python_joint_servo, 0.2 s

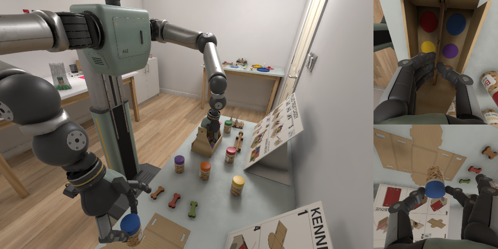R joints 94 83 -107 94 -57 2 -8, 522 -521 171, 32 11 -94, -35 94 0, 39, tips 0 -30 145, 23 84 142, 0 26 146, -23 84 142. L joints 84 2 -119 66 -66 14 -27, 523 19 46, -16 2 -99, 99 -5 -16, 1, tips 0 10 144, 23 -8 146, 0 -9 146, -23 -9 146. Torso joints 822. Base. Camera 732 -660 566, -37 78 -51, 90 44 2
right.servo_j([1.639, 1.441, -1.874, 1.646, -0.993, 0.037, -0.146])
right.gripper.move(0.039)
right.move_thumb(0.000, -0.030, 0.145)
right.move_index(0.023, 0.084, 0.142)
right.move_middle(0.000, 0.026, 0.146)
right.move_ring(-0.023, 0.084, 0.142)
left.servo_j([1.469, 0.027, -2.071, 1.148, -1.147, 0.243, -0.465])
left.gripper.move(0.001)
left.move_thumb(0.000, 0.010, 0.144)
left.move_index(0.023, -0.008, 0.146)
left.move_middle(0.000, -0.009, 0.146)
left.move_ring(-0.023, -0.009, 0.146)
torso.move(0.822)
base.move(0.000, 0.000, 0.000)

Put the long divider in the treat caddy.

right.servo_j([1.639, 1.442, -1.874, 1.648, -0.993, 0.036, -0.146])
right.gripper.move(0.024)
right.move_thumb(0.000, -0.025, 0.144)
right.move_middle(0.000, 0.018, 0.144)
left.servo_j([1.506, 0.048, -2.046, 1.201, -1.175, 0.245, -0.446])
left.gripper.move(0.006)
left.move_thumb(0.000, 0.014, 0.144)
left.move_index(0.023, -0.012, 0.146)
left.move_middle(0.000, -0.013, 0.146)
left.move_ring(-0.023, -0.013, 0.146)
